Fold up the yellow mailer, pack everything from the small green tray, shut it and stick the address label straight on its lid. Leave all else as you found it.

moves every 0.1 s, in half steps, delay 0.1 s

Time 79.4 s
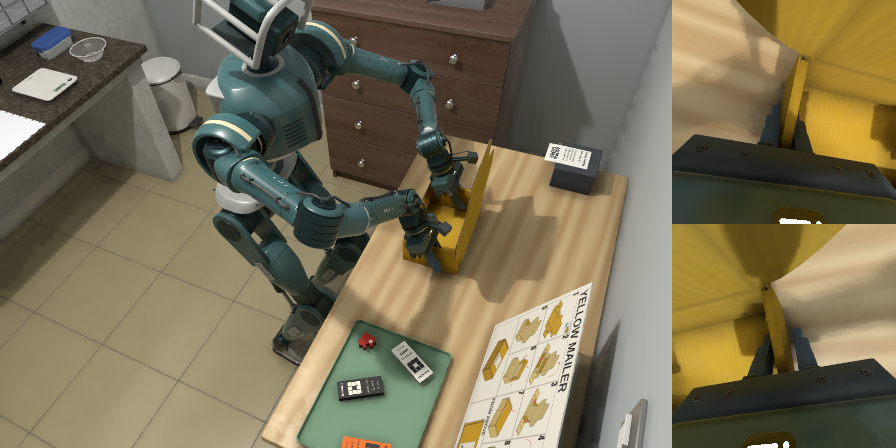C548 R538778458542588480457500410026e469692423 L560781508542589481459500409022e535732594

R466428513500500500500e477448488 L487476505
R462418512500502500514e470446484 L477452512500500500504
R468428494501504503500e466456483 L467430516
R478448471503508503519e460466478 L465420520502502501500
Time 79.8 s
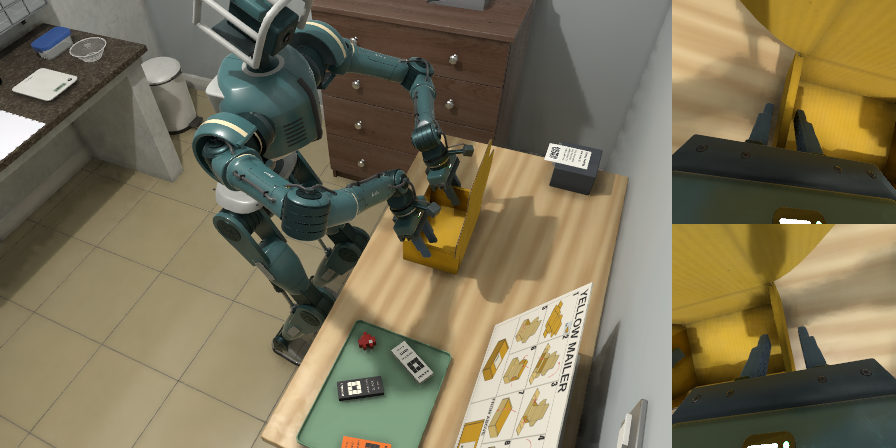C548 R530762459542589480456500410044e463682419 L555771510543588480458500409030e536729596

R484464451505510504500 L483422529505518504500
R486474439506512507511 L504430541509534509500
R484484423507518510500 L520438548515544511500
R480496406510524513500 L526444549516548514503
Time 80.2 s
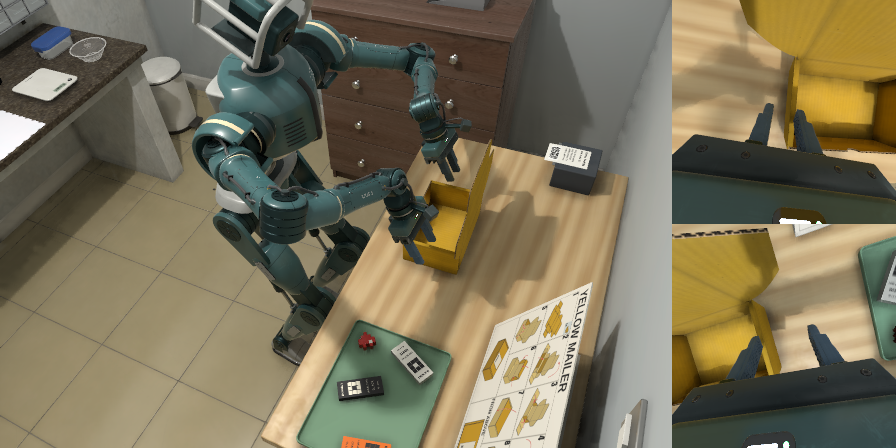C548 R527756446536591480448502415064e452679414 L555755519534592478440503420030e537720604

R477508398511526514500e452510474 L529448548514550513500
R477512398511526514500e459510479 L531448549514550513500
R477514400511526514500e465510485 L530448551514550513500
R475516399511528514500 L530448551514548513500
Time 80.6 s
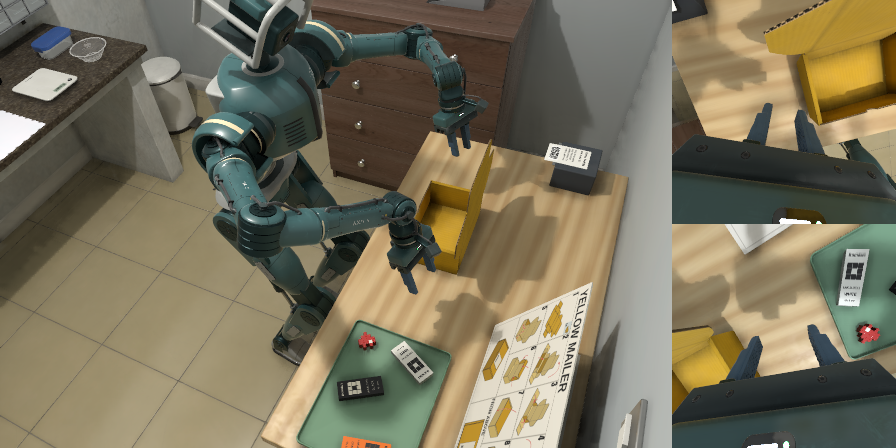C548 R522758424522596483432503427064e443681409 L561744529516596478414503448033e537711612

R475514399510526513500 L527452547513544510500
R476514402510526513500 L522460538511538509500
R474528405508522512500 L514478524506524505500
R475542414505516509500e494522495
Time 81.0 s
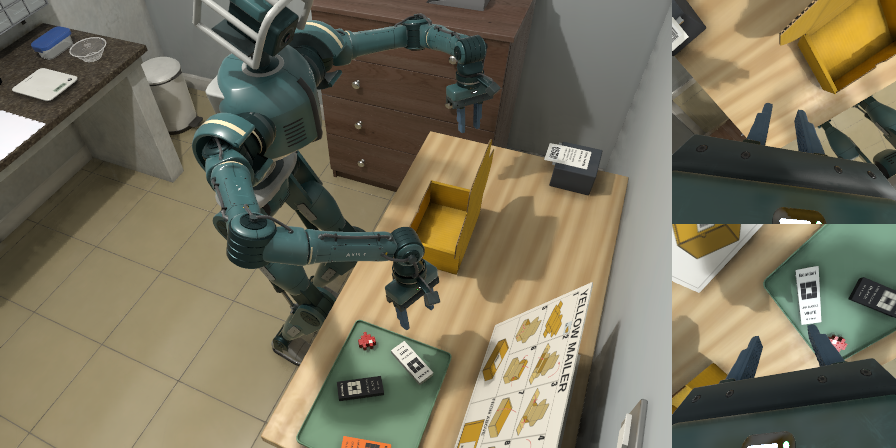C548 R517762403510599488419501441064e440686407 L566735537504598482404499473033e537707613

R475550432503508503500e494522495
R480548452e495520496 L500502500
R489530475e499514497
hold
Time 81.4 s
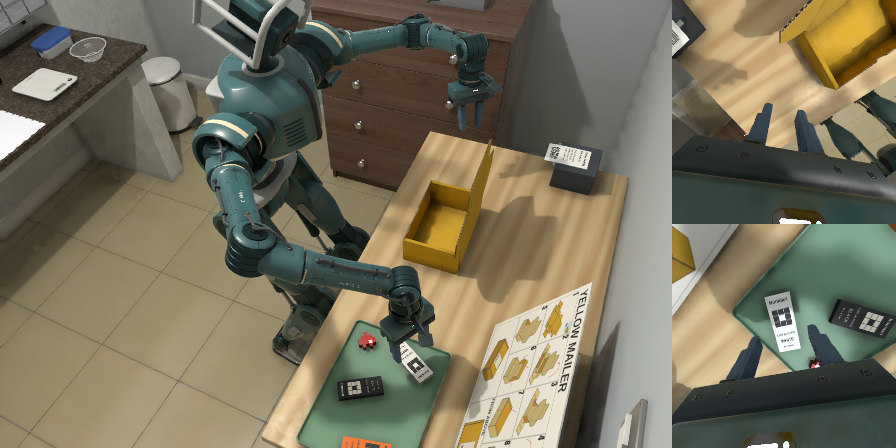C548 R513771392508599489417500444064e439690406 L566735538504598483404500474033e537706613

R500500500
hold
R500506500 L500500500
R502526501
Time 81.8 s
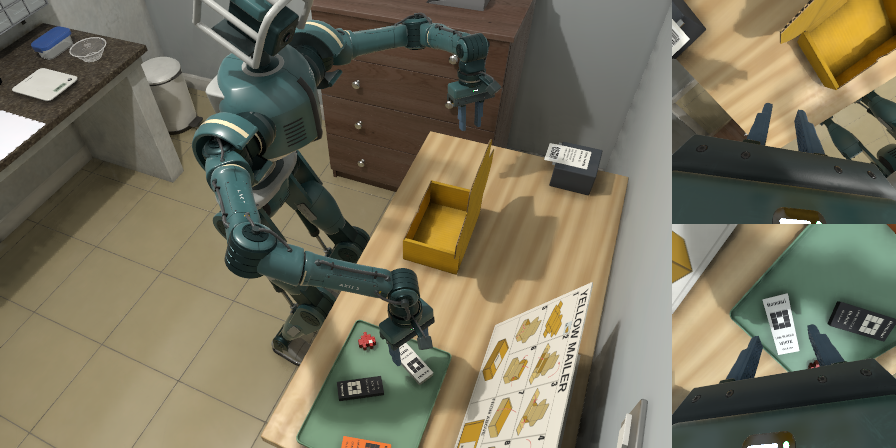C548 R513771392508599489417500444064e438690406 L566735538505598483404500474033e537706613

R504546500
R504554500
R502550501
R500530500
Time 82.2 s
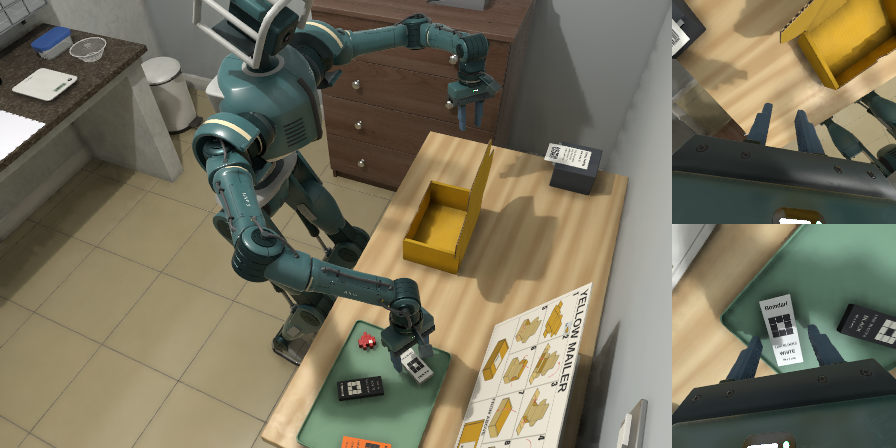C548 R513782392508599488417500444064e442695406 L566735538505598483404500474033e537706613

R502512501
hold
R500500500500500500495
hold
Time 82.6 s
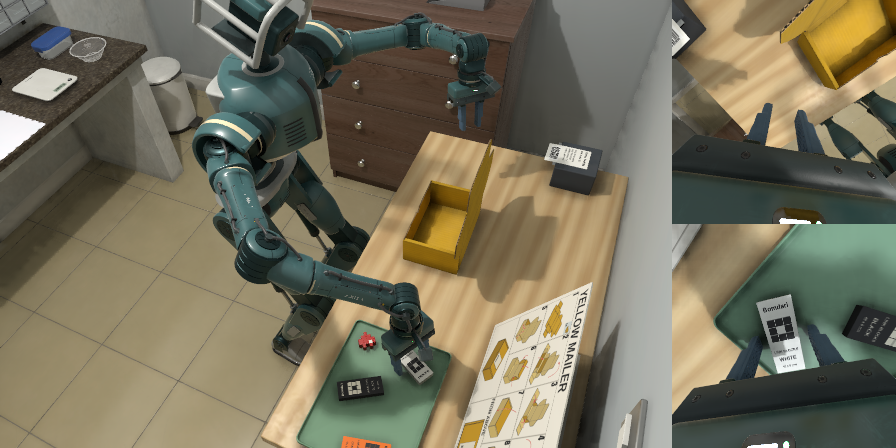C548 R514783392508599488417500444059e442696407 L566735538505598483404500474033e537706613

R500500500500500500495
hold
R500500500500500500495
hold
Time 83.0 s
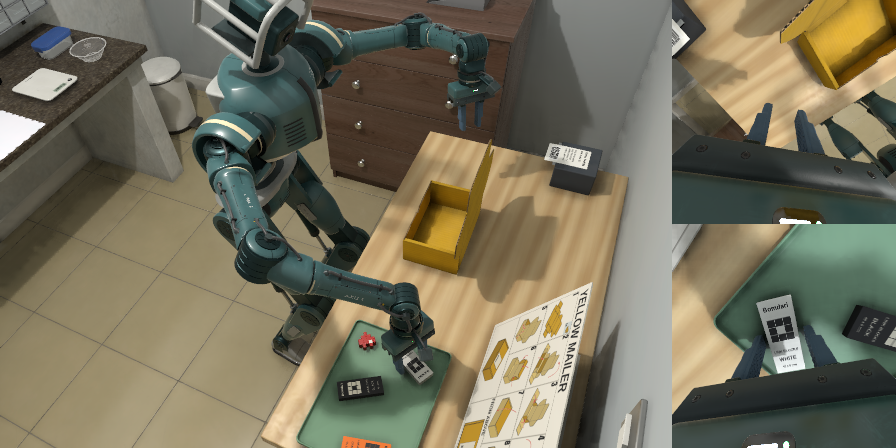C548 R514783392508599488417500444049e442696407 L566735538505598483404500474033e537706613

R500500500500500500495
hold
R500500500500500500495
hold
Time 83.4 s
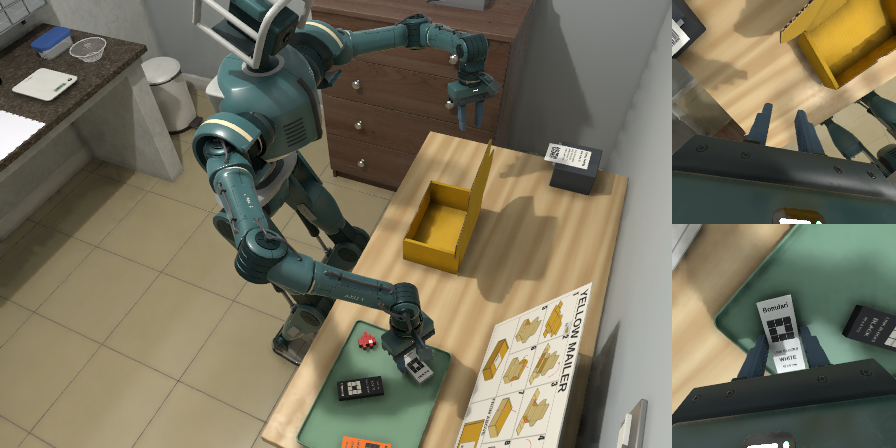C548 R514783392508599488417500444040e442696407 L566735538505598483404500474033e537706613

R500500500500500500495
hold
R500500500500500500495
hold
R500500500500500500504
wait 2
R501470503
R502440510
R509426530500494500500e489460500
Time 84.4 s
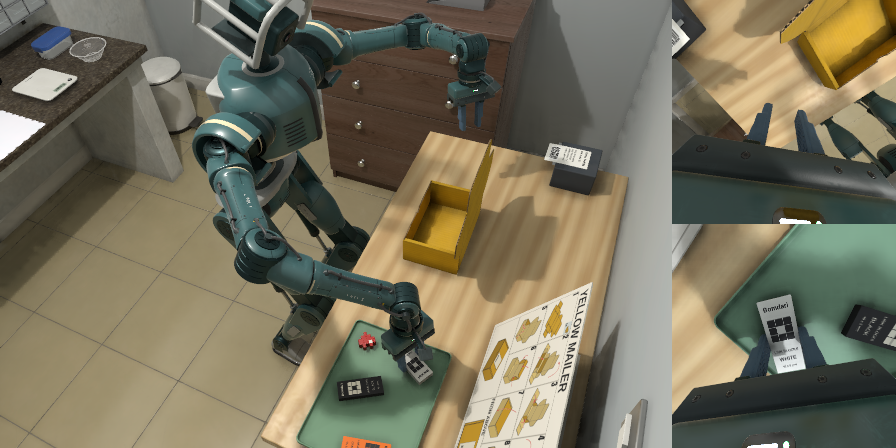C548 R514779392508599488417500444039e440693406 L566735538505598483404500474033e537706613

R512432551501486503500e497462503
R516444577501478503500e506470505
R520460594500474500500e512474508
R521468601500472500500e519474511
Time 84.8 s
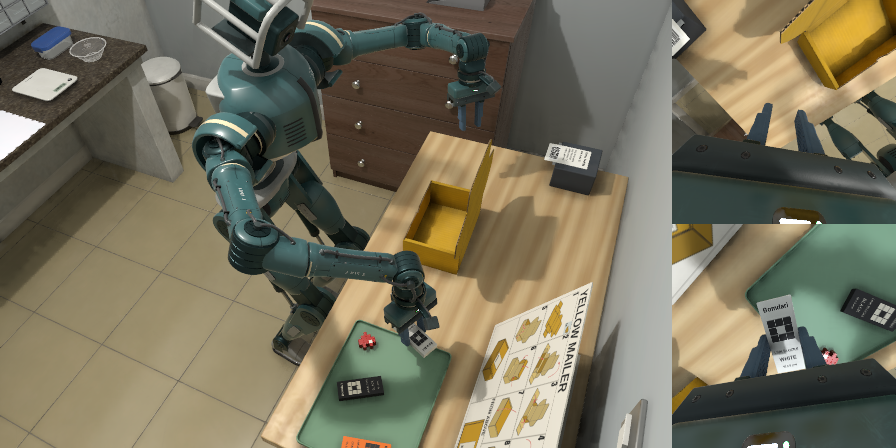C548 R516765405509599489425500434039e441686407 L566735538505598483404500474033e537706613

R522470604502470501500
R522470604502470501500
R522472604500470500500
R524474603500474500500e544482524
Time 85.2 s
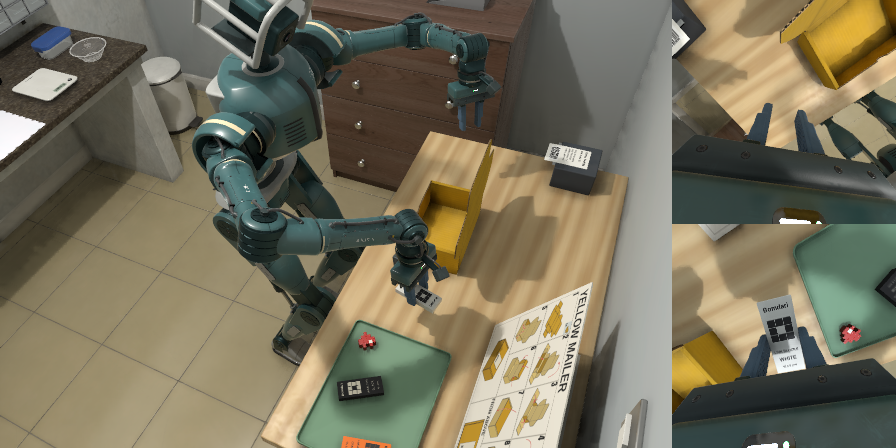C548 R521759428511599492441500419039e448682411 L566735538505598483404500474033e537706613

R529480603500478500500e555478533
R536486601502484501500
R540492601503490499500
R544498598501494498500
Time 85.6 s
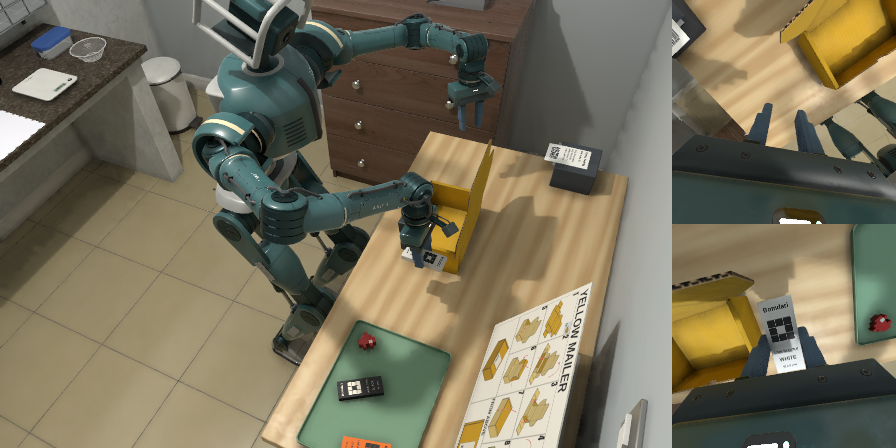C548 R528755450512599494454500411039e461679419 L566735538505598483404500474033e537706613

R547500597500496500500e572498560
R548502598500496500500e570498568
R548502598e565504570
R548502598501496498500e560510572
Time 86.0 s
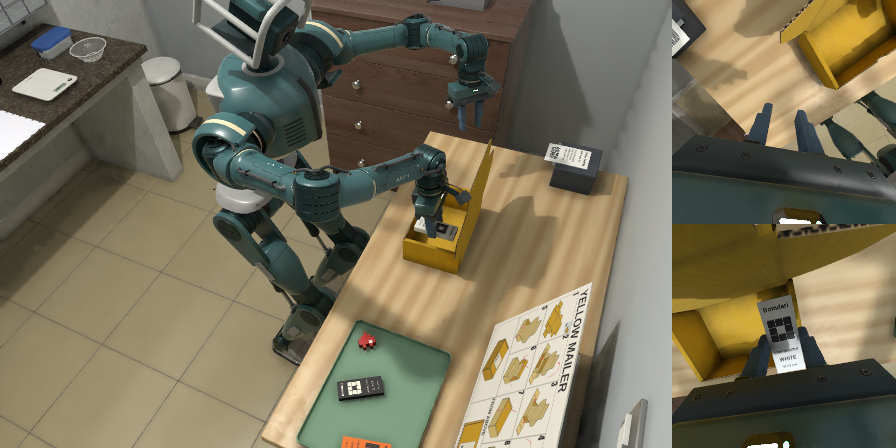C548 R538755472512599494457500410039e476680433 L566736538505598483404500474033e537706613

R547502597e557512578
R546508593e550516579
R543516585501498498500
R529546559
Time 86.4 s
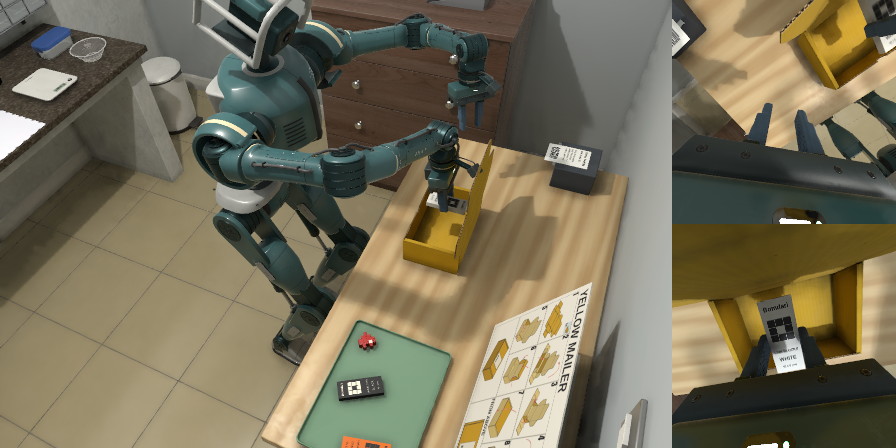C548 R548756493512599494458500409039e487683450 L566735538505598483404500474033e537706613

R514574528
R505590509500498500500
R501592503e507546514
R498578499
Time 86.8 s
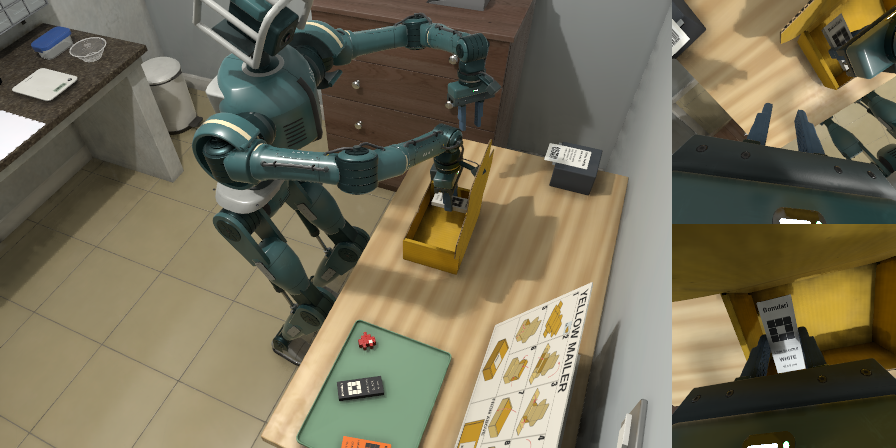C548 R550772499512599495459500409039e490694456 L566735538505598483404500474033e537706613

R498556499501500498510
R500530500
R500510500
hold
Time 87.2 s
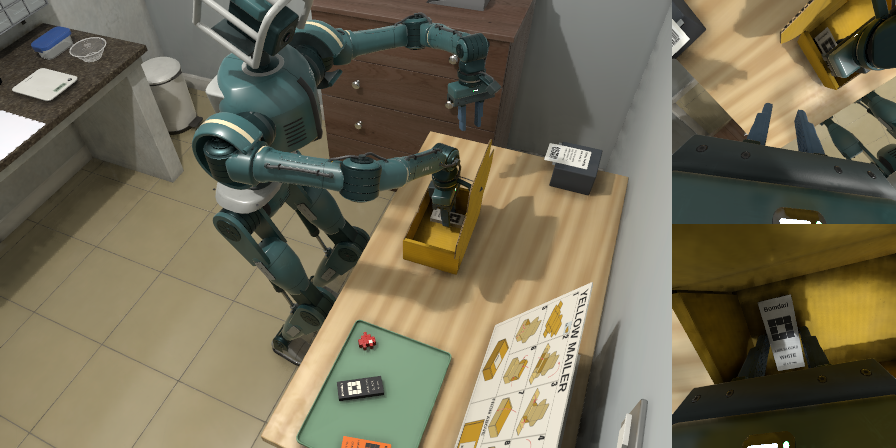C548 R550783499513599495459501409049e491699457 L566735538505598483404500474033e537706613

hold
hold
R500468500
R501436498
R501410498
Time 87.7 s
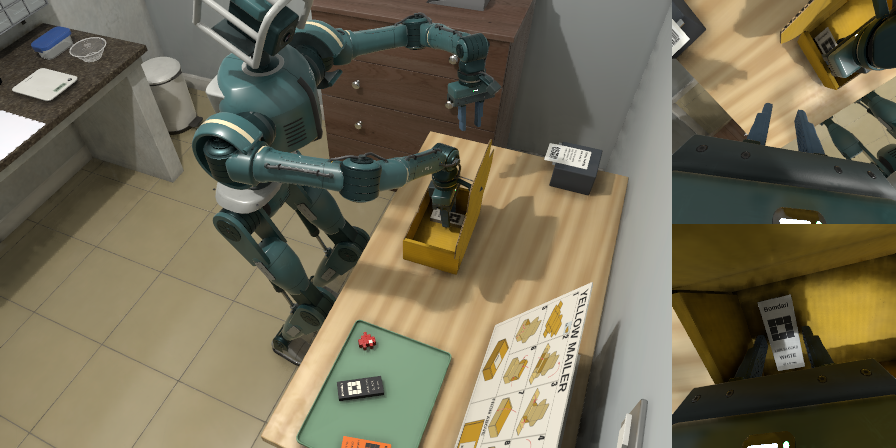C548 R550778499513599495459501409049e490695455 L566735538505598483404500474033e537706613

R496406494499500502503e489438486
R485424469e480444467
R471452441500500500504
R460474419500500500500
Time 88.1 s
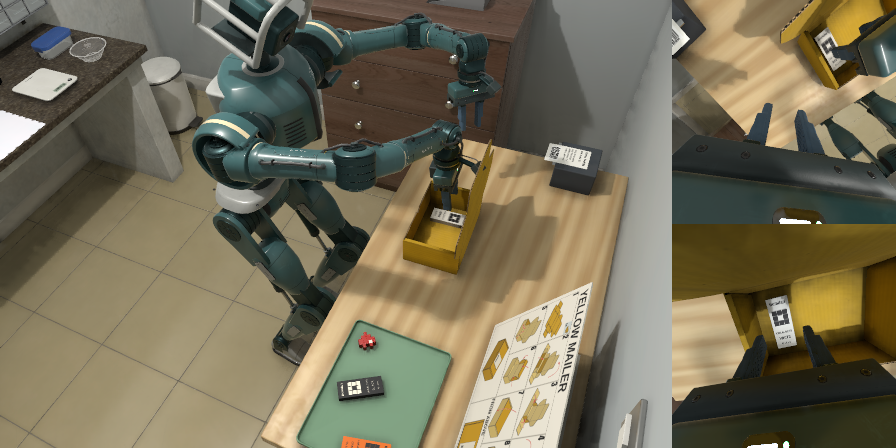C548 R548761494513599495459500409055e486684448 L566735538505598483404500474033e537706613

R454486407499498502504
R451492404e440482419
R450492401500498500504e438482427
R450492401500498500500e431488428
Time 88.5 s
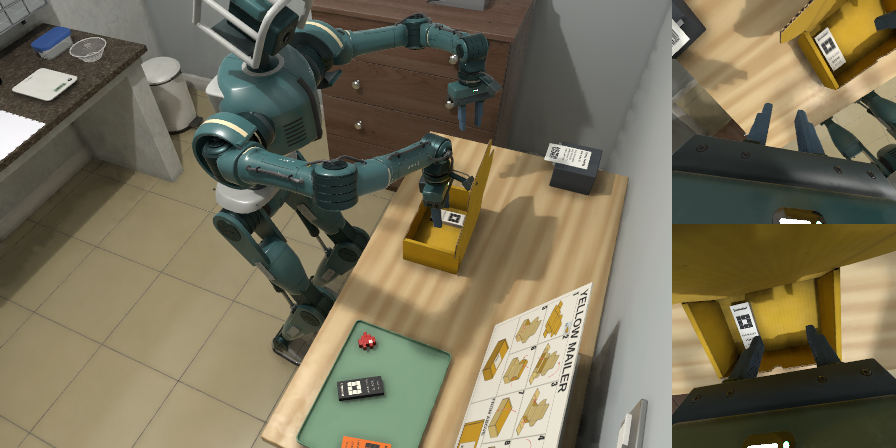C548 R538758474513599495460500408063e474680430 L566735538505598483404500474033e537706613

R451492404e429494433
R453494405499498502500e429496442
R453496403499496502500e427500448
R456500402e425506451
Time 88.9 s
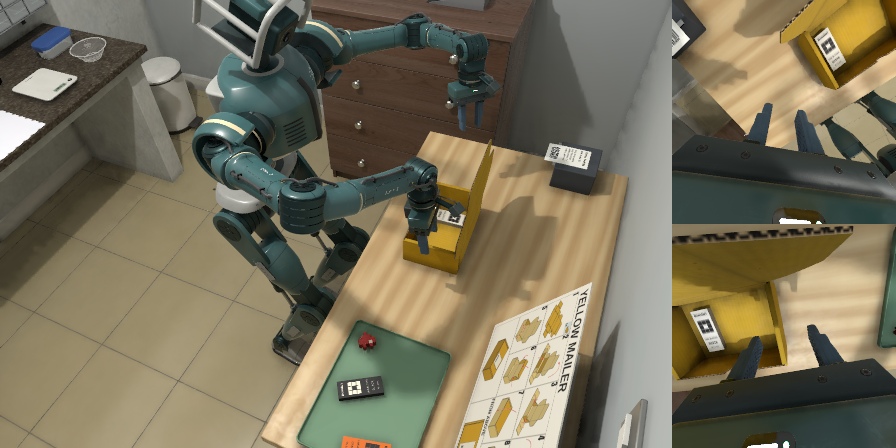C548 R528756453513599495462500407063e458680417 L566735538505598483404500474033e537706613

R460502399500496500503e425512456
R460504399500494500500e429512464
R460506399499494502500e432514470
R461506400499494502500e436512476
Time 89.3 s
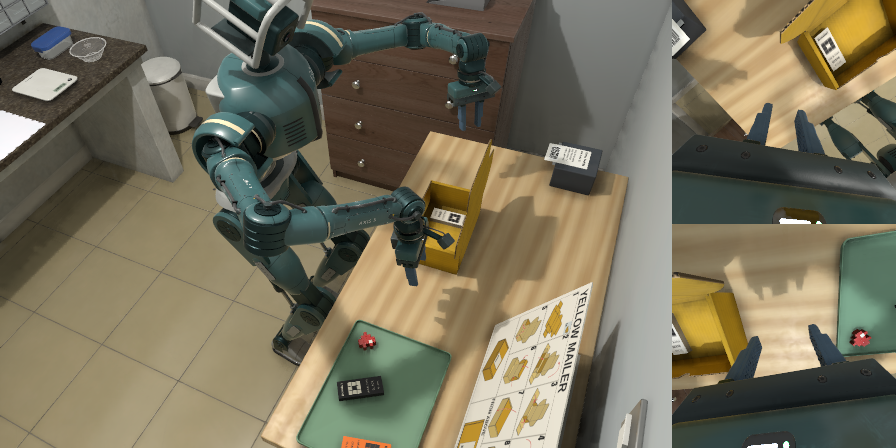C548 R519756431514599496466500406066e442682408 L566735538505598483404500474033e537706613

R461506400e439514480
R460506399500496500500e444516484
R460506399500494500500e447514487
R461506400500494500500e454514490
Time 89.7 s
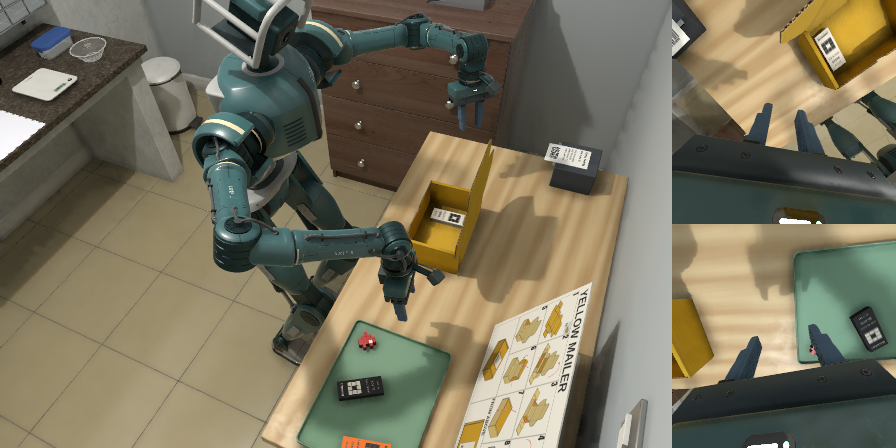C548 R510758409513599496469500405066e429685404 L566735538505598483404500474033e537706613

R462506398499494502500e466514494
R462506398499494502500e471512496
R461506400500494500500
R461506400498494499500
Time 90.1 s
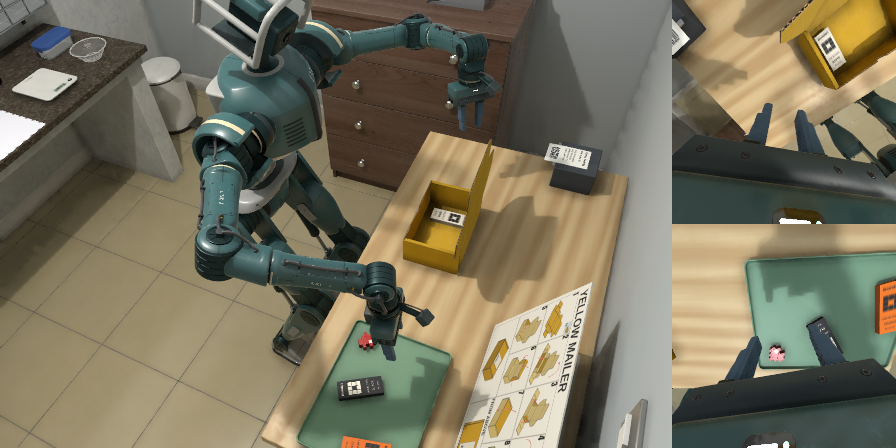C548 R502759387513599497474501403066e423688403 L566735538505598483404500474033e537706613

R460506397498496499500
R460506397500496500500
R461508400500494500500e515512500
R462520404e529514500
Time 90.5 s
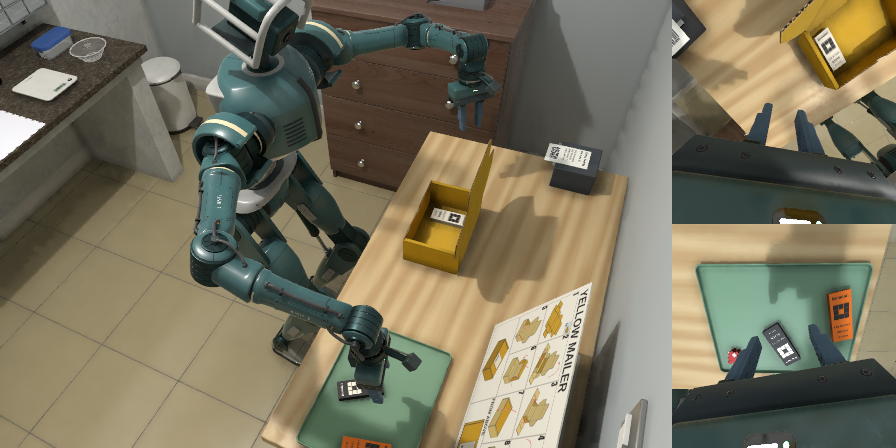C548 R493760364514599498477501403066e423692403 L566735538505598483404500474033e537706613

R465534410497496501500
R471548428
R479550449
R490532474
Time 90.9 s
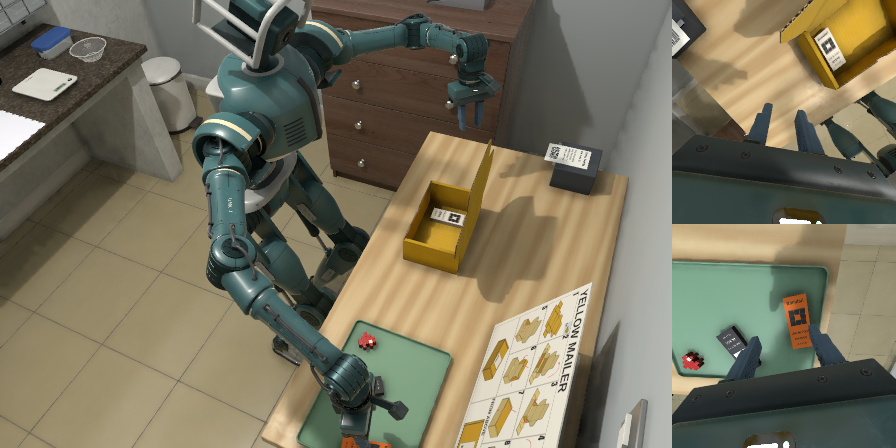C548 R486768347513599498480501402066e432699404 L566735538505598483404500474033e537706613

hold
R500500500
hold
R500500500
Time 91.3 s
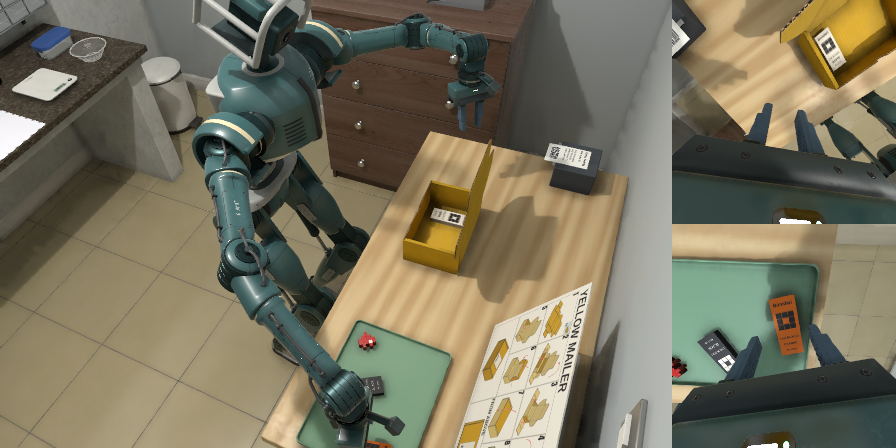C548 R485771345513599497480500402066e433700404 L566735538505598483404500474033e537706613

hold
R510510498500500500495
R526532492500502500500
R529546493500502500495
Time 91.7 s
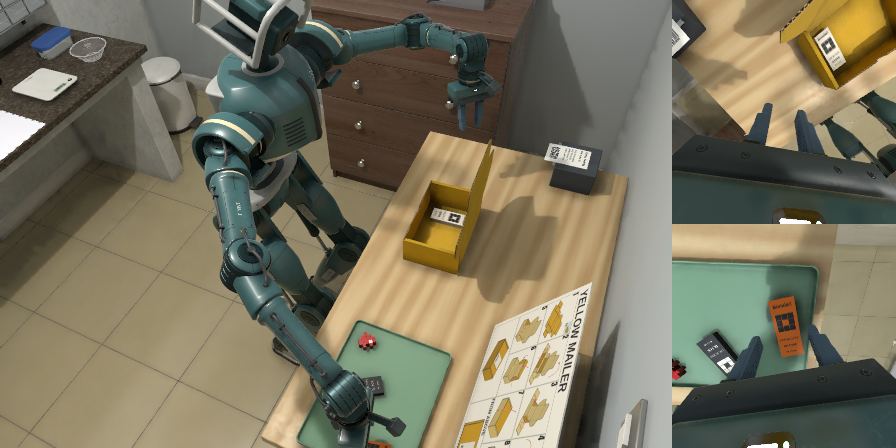C548 R488774344514599497479500402061e438703406 L565735538505598483404500474033e537706613

R519546497
R505540498e572558541
R502528501e562550538
hold
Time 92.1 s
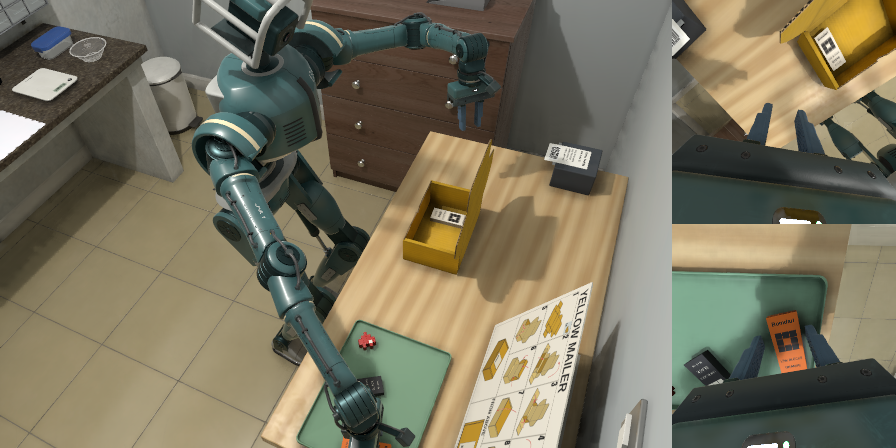C548 R490783344514599497479500402058e452714413 L566735538505598483404500474033e537706613

hold
R498498499500500500495
hold
hold
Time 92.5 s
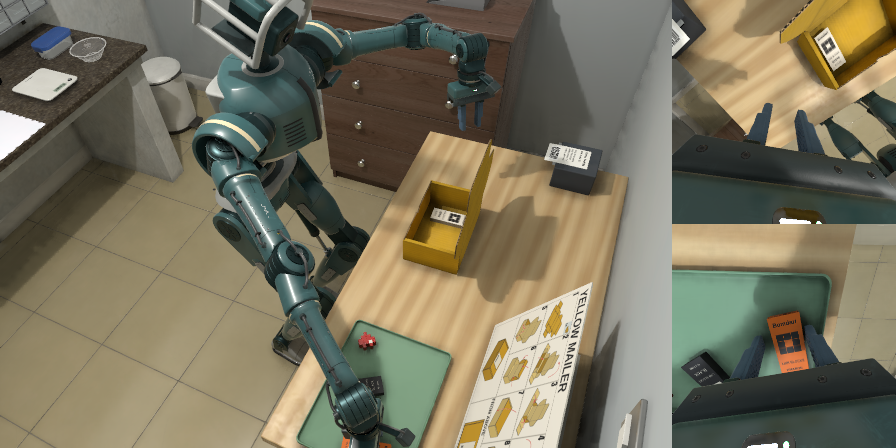C548 R490783344513599497479500402053e453715413 L566735538505598483404500474033e537706613

R500500500500502500495
hold
R500502500500500500495
hold
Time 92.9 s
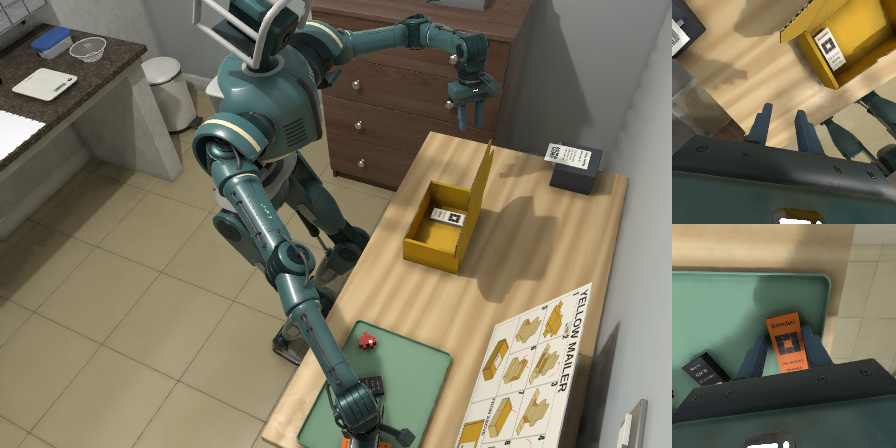C548 R490783344513599497479500402043e453715413 L566735538505598483404500474033e537706613

R500500500500500500495
hold
R500498500500500500495
hold
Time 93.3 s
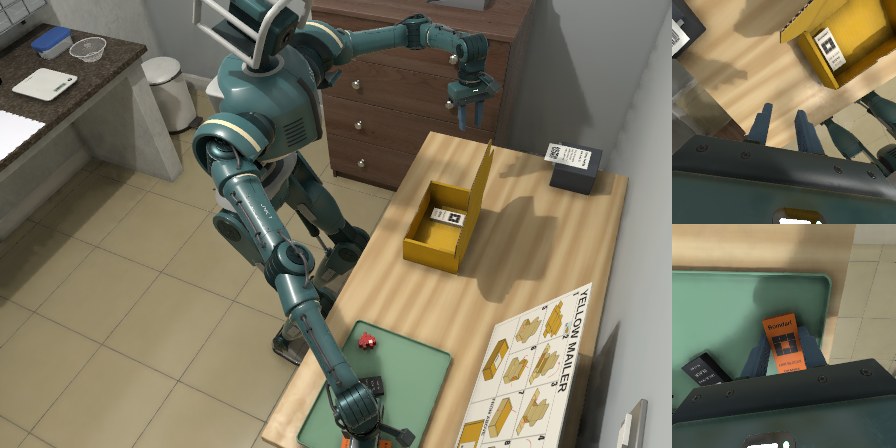C548 R490783344513599497479500402040e453715413 L566735538505598483404500474033e537706613

R500500500500500500495
hold
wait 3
R501484498e466468474
R503470499e441448465
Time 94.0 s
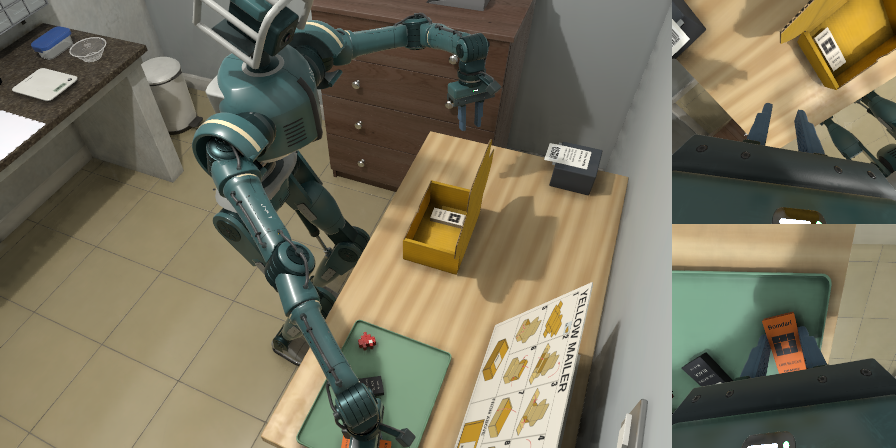C548 R491782344513599497479500402039e450712411 L566735538505598483404500474033e537706613

R499462502
R503462508
R507458525
R513454541501502498500
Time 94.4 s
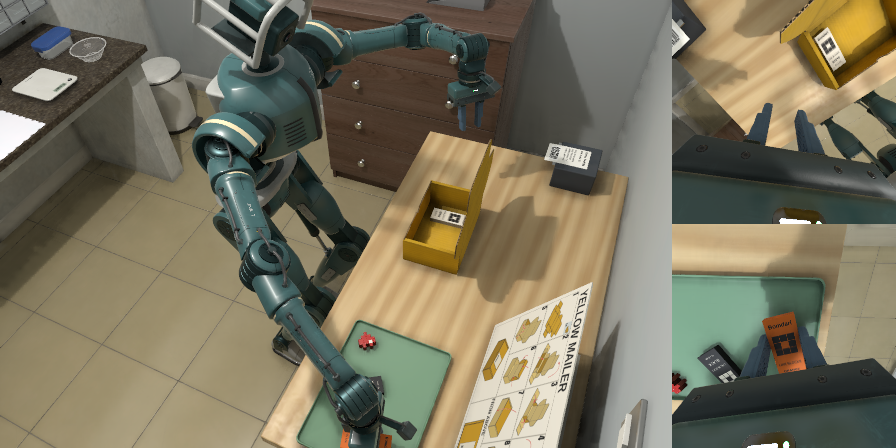C548 R491773346513599497479500402039e439702406 L566735538505598483404500474033e537706613

R520458559501504498500
R529472583502504501500e453460492
R534482601502504501500e465464495
R534484605502504501500e477470498
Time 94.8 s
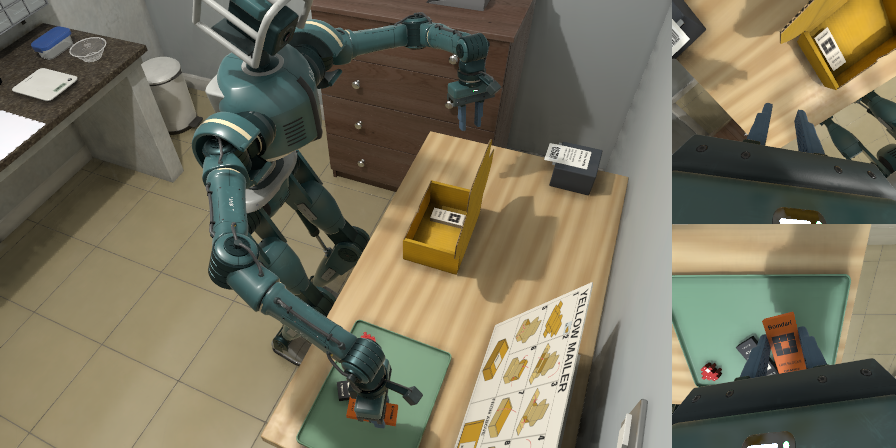C548 R497766363514599496475500403039e428693403 L566735538505598483404500474033e537706613

R534484605502506501500e487476501
R536484606500506500500
R535486603500506500500
R535484603502506501500
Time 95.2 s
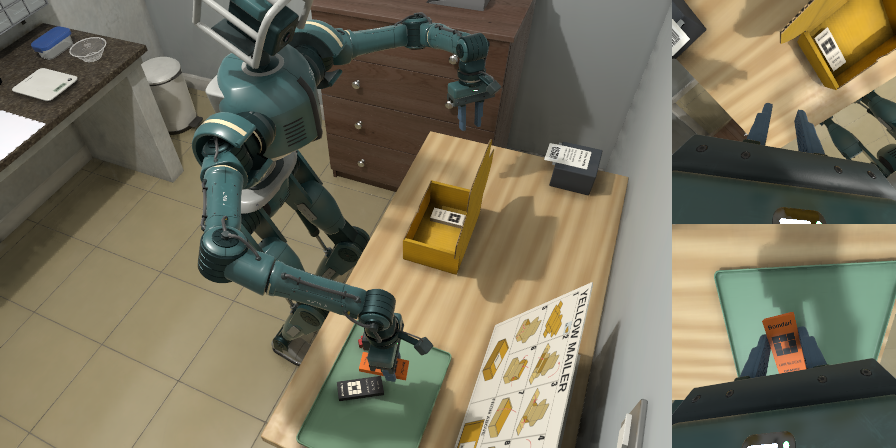C548 R504763385513599495471499404039e426688403 L566735538505598483404500474033e537706613

R537484604502504501500e525480507
R537484604500504500500e534480508
R535484603501506498500e537480510
R533484602503506499500e543480512
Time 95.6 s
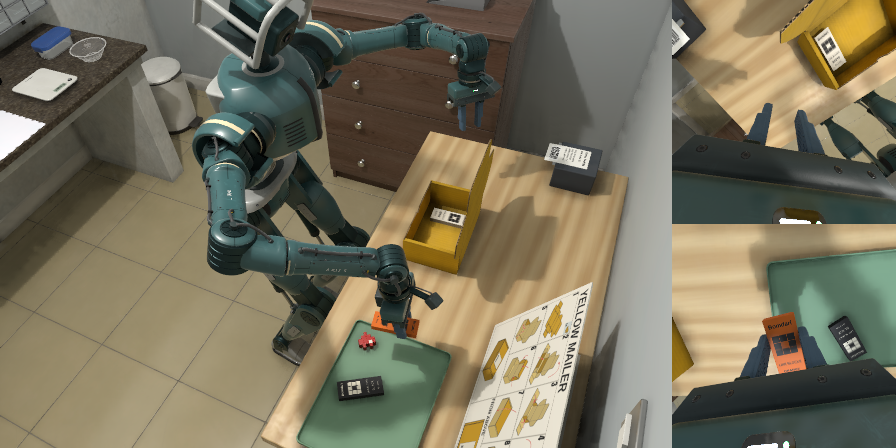C548 R512759408513599495467500405039e433684405 L566735538505598483404500474033e537706613

R535484603502506501500e547478517
R536484601500506500500
R536486601500506500500
R540486603
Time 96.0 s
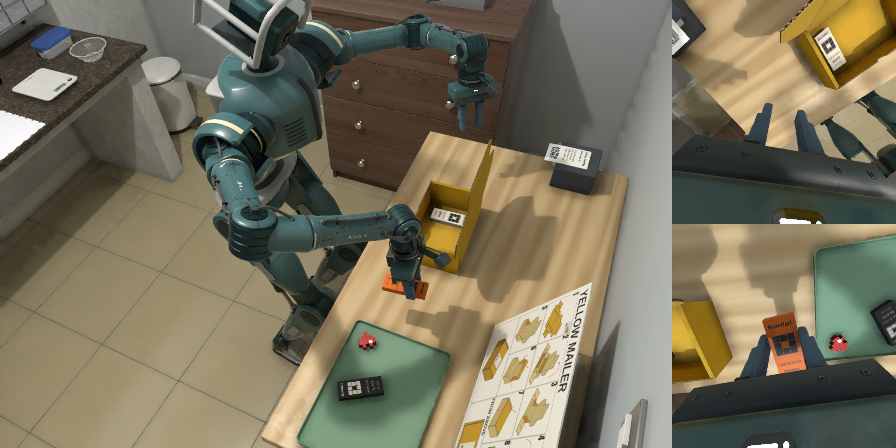C548 R520756430513599495463500407039e444680410 L566735538505598483404500474033e537706613

R543490600500504500500e573482539
R548494598500504500500e577482548
R552496595
R556500595
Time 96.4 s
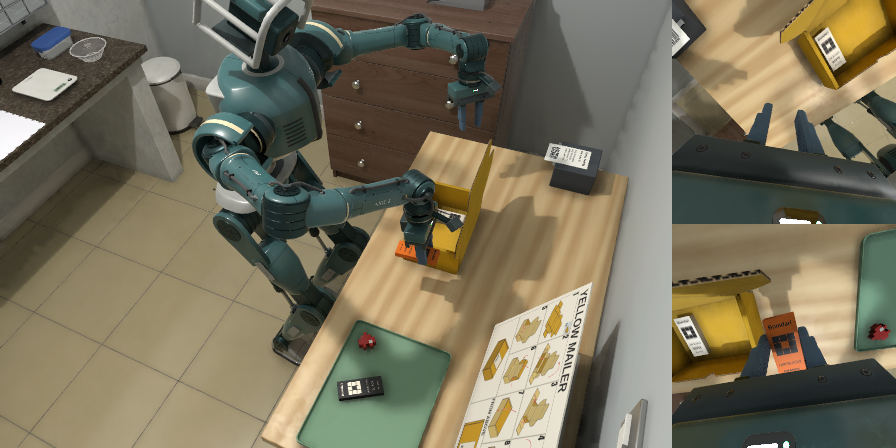C548 R530754452512599494461500408039e461677419 L566735538505598483404500474033e537706613

R560502592501502498500
R560504592e572504569
R559504590e568506574
R556508586e563512576
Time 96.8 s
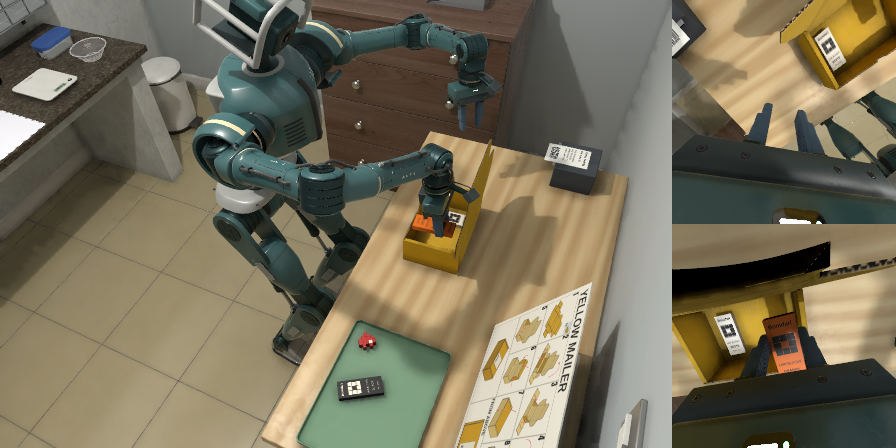C548 R542755472512599494460500408039e476679434 L566735538505598483404500474033e537706613

R547526571501502498500e550526564
R530556546e537538545
R513582521
R505594504
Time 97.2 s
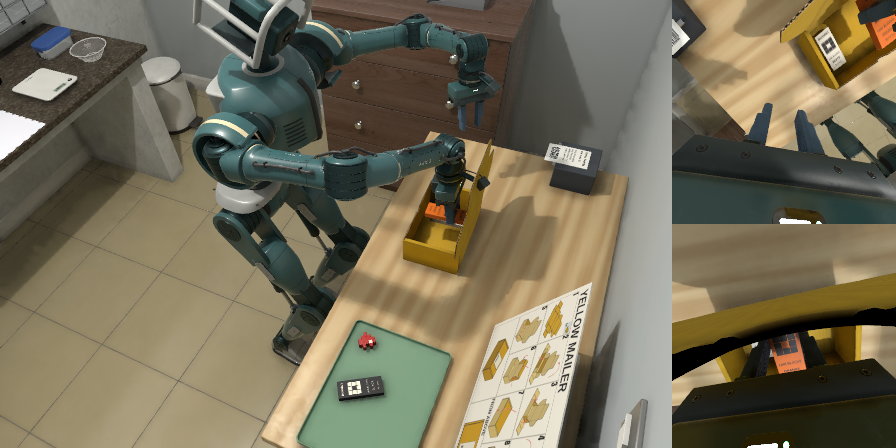C548 R549766483513599494459500409039e485686445 L566735538505598483404500474033e537706613

R500588500
R500570500
R500546500500500500510
R498522499
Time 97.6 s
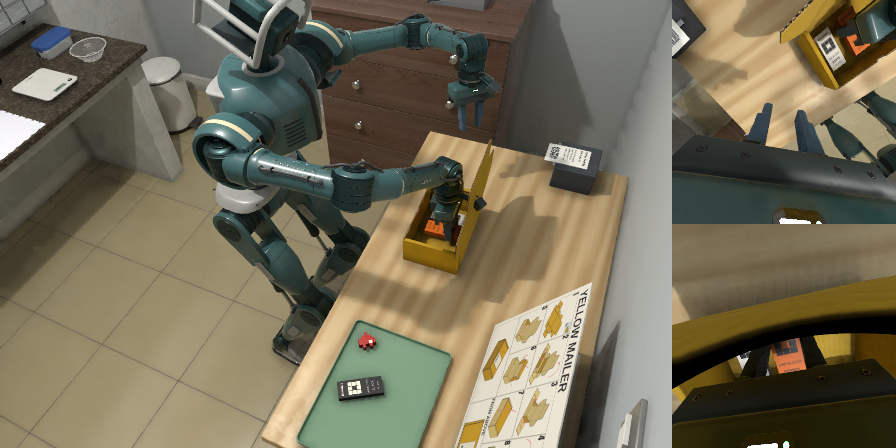C548 R549781483513599495459500409045e487696447 L566735538505598483404500474033e537706613

hold
hold
hold
hold
R500470500e500476500
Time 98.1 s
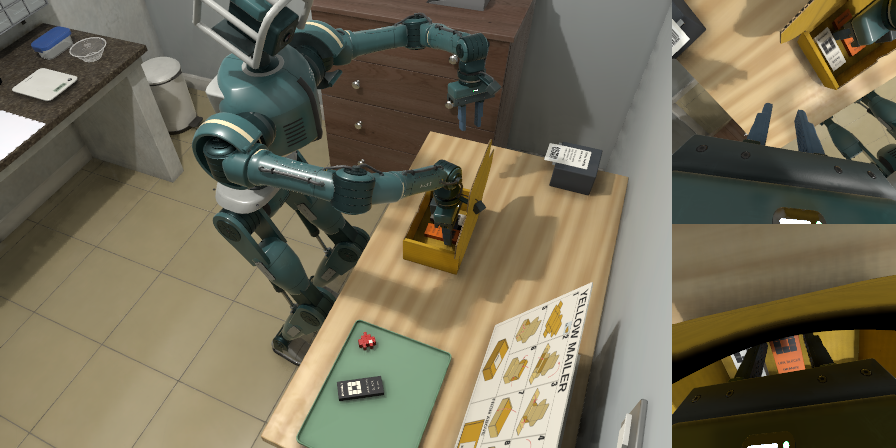C548 R549782483513599495459500409049e487696446 L566735538505598483404500474033e537706613

R500440500e494458493
R501414498e491450490
R498408495500500500503e486444487
R483422475500498500500e474450469
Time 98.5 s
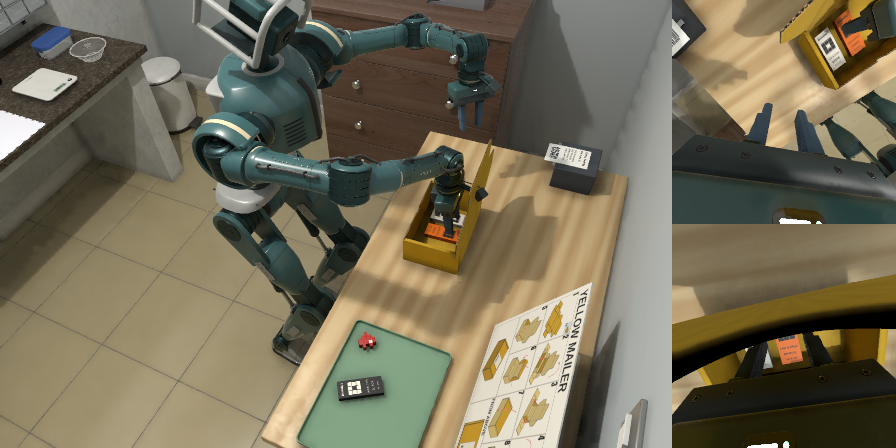C548 R549766482513599495459500409049e485686444 L566735538505598483404500474033e537706613

R465446456499496502507
R449470433499496502500
R441484421500494500505
R437488415500494500500e431482428
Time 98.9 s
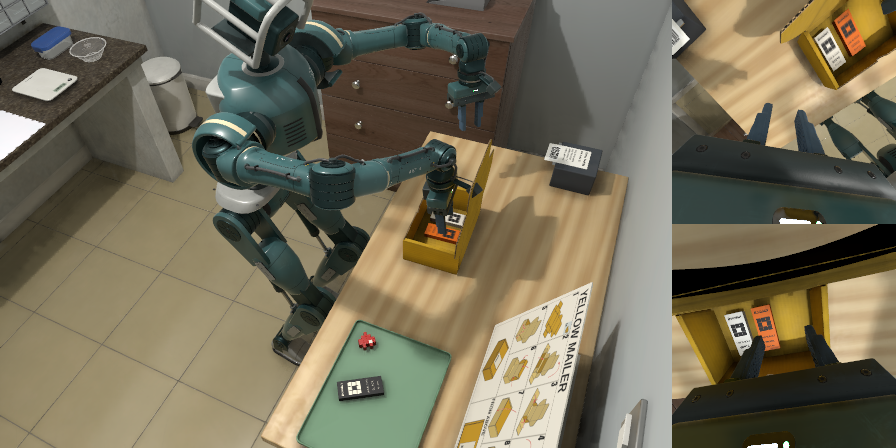C548 R539757469513599495462500407061e474680431 L566735538505598483404500474033e537706613

R439490416501494503503e428484435
R438492418501494503500e424488440
R437494415499492502500
R440498414500488500500
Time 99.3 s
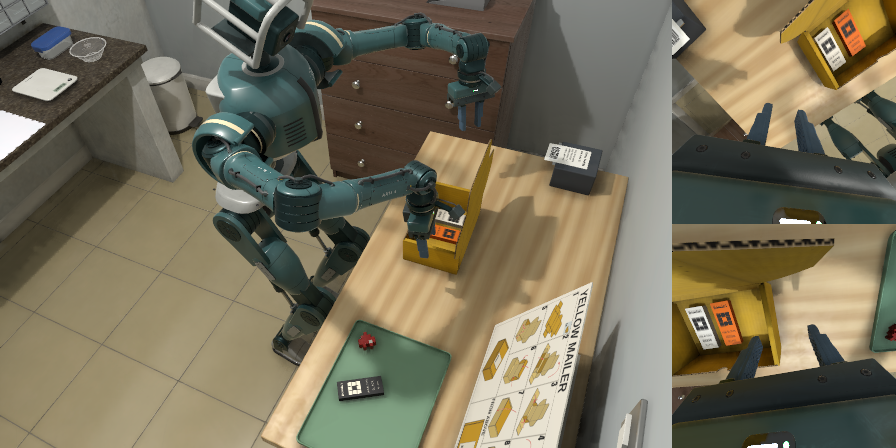C548 R526755451513599496467500406064e457677417 L566735538505598483404500474033e537706613

R443504411500486500500
R444508409499484502500
R445508412499484502500e421514467
R447508413500484500500e422512474
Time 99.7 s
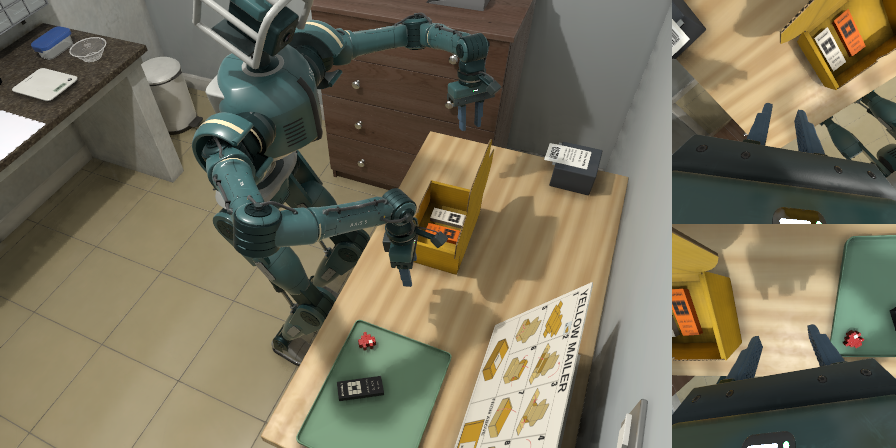C548 R514757431514599497478500402064e439681407 L566735538505598483404500474033e537706613

R447508413500484500500e422516478
R445508412499482502500e422520483
R445508412499482502500e429520488
R446508410500484500500e433520492
